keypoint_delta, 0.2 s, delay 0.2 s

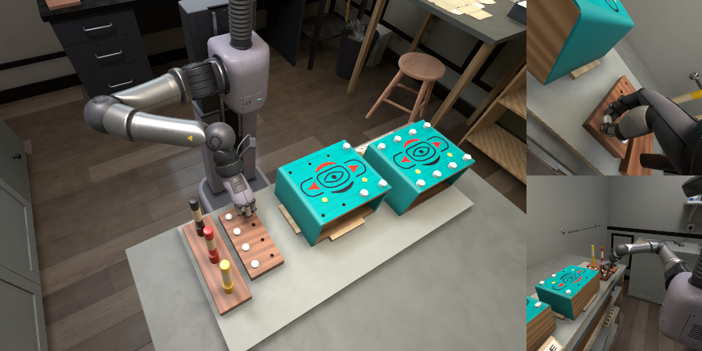R -19 648 377, -1 100 0, 50 0 -87, 12, tips 12 26 105, 20 51 105, 5 50 106, -8 34 55. Base. Camera 708, 4 80 60, 100 -4 0

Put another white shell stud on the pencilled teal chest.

R502476499505500491494500511t501509497i499497499m500496498r500500498 B500500500
